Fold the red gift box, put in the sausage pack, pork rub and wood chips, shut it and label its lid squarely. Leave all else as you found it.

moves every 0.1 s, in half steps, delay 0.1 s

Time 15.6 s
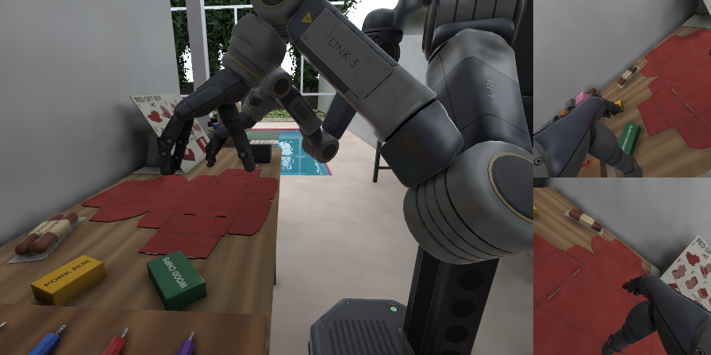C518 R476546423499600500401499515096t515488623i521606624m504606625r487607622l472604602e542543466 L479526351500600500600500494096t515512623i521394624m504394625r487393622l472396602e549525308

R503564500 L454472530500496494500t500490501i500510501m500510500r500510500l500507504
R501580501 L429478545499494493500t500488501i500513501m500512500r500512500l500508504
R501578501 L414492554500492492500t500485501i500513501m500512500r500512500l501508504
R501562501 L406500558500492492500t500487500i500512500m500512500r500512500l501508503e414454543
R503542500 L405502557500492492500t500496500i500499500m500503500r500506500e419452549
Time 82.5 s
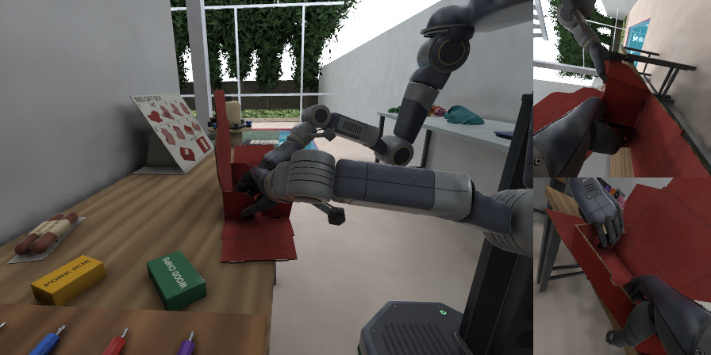C518 R506567429488599494414487451069t515505625i521589625m504588625r488590622l473591609e601549467 L489563387435572526488525404000t512460624i521447625m504446626r487444622l472440609e589543333

Rm499507502 L500502500t505482493i499507497m501506497r500504498l500502500
R500514503503500492500 L499496501e502500493
R500512503503498486500 L499496501
R500510503503498480500m499508502
R500508503503498477500 Ll501503499
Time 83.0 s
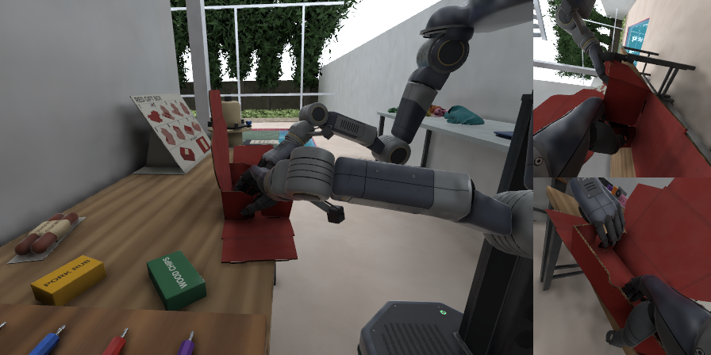C518 R505566429492600494414491450069t515504625i521589625m504588625r488590622l473591609e599549467 L489562387435572526488524404000t513460624i521447624m504446626r487444622l472440610e589542332

R500510503503496477500m499509501
R500510503503496477500
R500510503503498477500m499508501
R500510503503498477500
R501510501502496479500 L501502499t503483494i500508497l500501500
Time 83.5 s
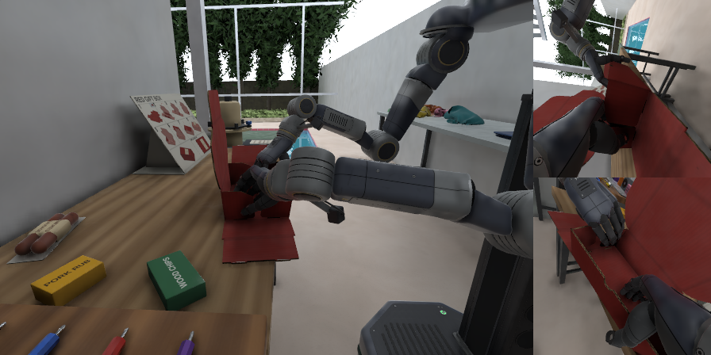C518 R505565430507600496415504448070t515504625i521589625m504590625r488590622l473591609e590545467 L489562387435571526488524404000t513460624i521447625m504446626r487444622l472440609e589543332

L503508500
Rt499500499 L501514501
L500520500
Rm500507502 L499520499
L499518499
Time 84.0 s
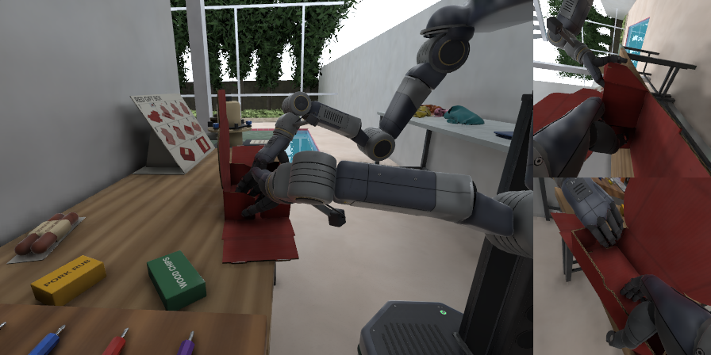C518 R505564430512599496416508447071t515504624i521589625m503591625r488590622l473591609e586543467 L489563387434571526488524404000t512459624i521447625m504446626r487444622l472440610e590543332

Rt500500501m500506502 L497518500
Ll501503499
Rm500506502
hold
hold
Rt501500500 L497518500500498497500r501503499l500502500
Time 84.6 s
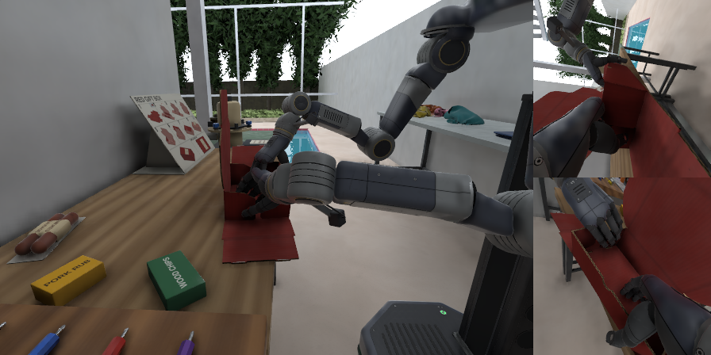C518 R505564430512599496416508447071t515504625i521589625m504590625r488590622l473591609e586543467 L489563387435571526488524404000t512459624i521447625m504446625r487444622l473440609e589543332

L494520500502498496500
Rm500506501 L494520500500500494500
Rm500505501 L493522498500500494500
L492522500500500494500
L492524500499498493500
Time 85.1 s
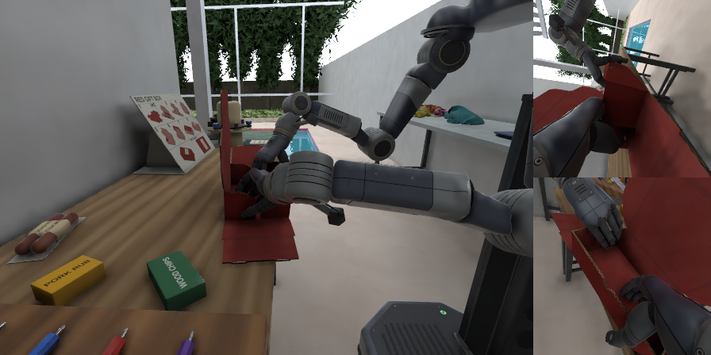C518 R505564430512599496416508447071t515504625i521589625m504590625r488590622l473591609e586543467 L489564387437573527489526404000t512459624i521446625m504445626r487443622l473439610e588542332

Rm501504501 L490524498500498492500
L489524500500500492500
L489524500
hold
Rm501503502
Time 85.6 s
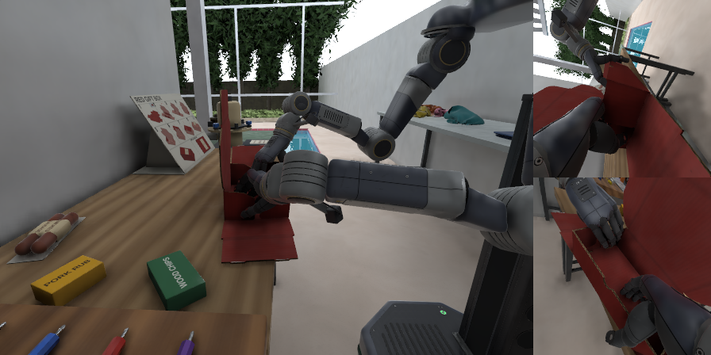C518 R505564430512599496416508447071t515504625i521589625m504591625r488590622l473591609e586543467 L489564387440575527490526404000t511458623i522446625m504445626r487443622l473439610e586541332

hold
Rt500497500i500504500m501506501r500504500l500504499
R506514500501500499500t500496500m500507501
R507510499500500506500m500508501
R507506499500498511500
R506502500500498511500
R504496502500498514500
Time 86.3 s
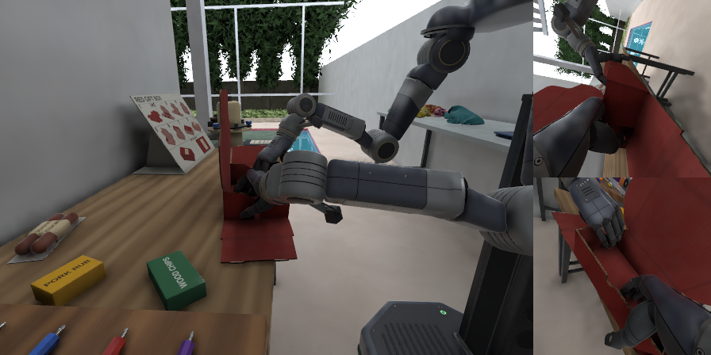C518 R505564430506600496415503447079t515500625i521593625m504596626r487593622l473595607e590545467 L488564387440575527490526404000t511458623i522446625m504445626r487443622l473439610e586541332

R503492500498498516500m500498499
R507480502497500514500m500496499
R513462502498500513500m500496499
R516438502500500508500
R518416502
